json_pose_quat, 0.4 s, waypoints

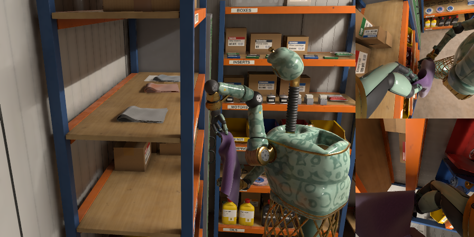R 200 250 1133, -53 60 60, 62 76 -20, 0, tips 12 31 106, 18 43 106, 3 41 106. L 168 281 1362, -65 -13 -75, -76 8 65, 0, tips 15 -35 102, 18 -48 104, 4 -48 104. Camera -743 1250 1856, 74 -59 -31, -62 -78 -1
{"right": {"position": [0.200, 0.250, 1.133], "rotation": [0.856, -0.234, -0.381, -0.259], "gripper": 0.000, "thumb": [0.012, 0.031, 0.106], "index": [0.018, 0.043, 0.106], "middle": [0.003, 0.041, 0.106]}, "left": {"position": [0.168, 0.281, 1.362], "rotation": [0.301, 0.649, -0.672, -0.193], "gripper": 0.000, "thumb": [0.015, -0.035, 0.102], "index": [0.018, -0.048, 0.104], "middle": [0.004, -0.048, 0.104]}}

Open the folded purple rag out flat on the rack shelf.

{"right": {"thumb": [0.015, 0.055, 0.096], "index": [0.016, 0.028, 0.099], "middle": [0.004, 0.032, 0.101]}, "left": {"position": [0.169, 0.281, 1.362], "rotation": [0.300, 0.650, -0.670, -0.195], "thumb": [0.014, -0.047, 0.097], "index": [0.017, -0.038, 0.100], "middle": [0.004, -0.045, 0.103]}}
